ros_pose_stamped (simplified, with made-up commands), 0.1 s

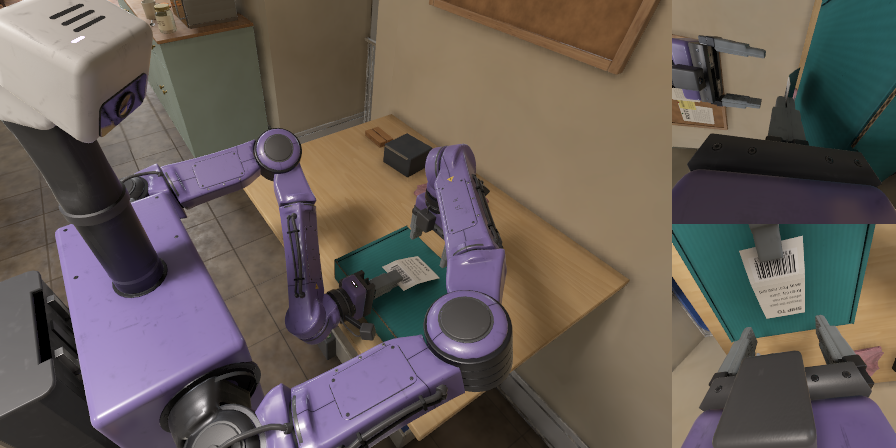R 570 -57 177, 0 0 -100, 3 100 0, 86. L 476 -54 129, 100 -4 -5, -5 0 -100, 0. Base. Camera 97 -404 795, 39 59 -71, 83 -55 0
right_pose: {position: {x: 0.5699, y: -0.0569, z: 0.1766}, orientation: {x: -0.014, y: -1.000, z: 0.002, w: 0.000}}
right_gripper: {position: 0.0856}
left_pose: {position: {x: 0.4763, y: -0.0544, z: 0.1286}, orientation: {x: -0.504, y: 0.522, z: -0.497, w: 0.476}}
left_gripper: {position: 0.0002}
base: {forward: 0.0000, left: 0.0000, turn_left: 0.000}

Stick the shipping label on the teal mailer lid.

right_pose: {position: {x: 0.5695, y: -0.0578, z: 0.1704}, orientation: {x: -0.014, y: -1.000, z: 0.002, w: 0.000}}
right_gripper: {position: 0.0736}
left_pose: {position: {x: 0.4773, y: -0.0550, z: 0.1255}, orientation: {x: -0.505, y: 0.525, z: -0.493, w: 0.475}}
left_gripper: {position: 0.0000}
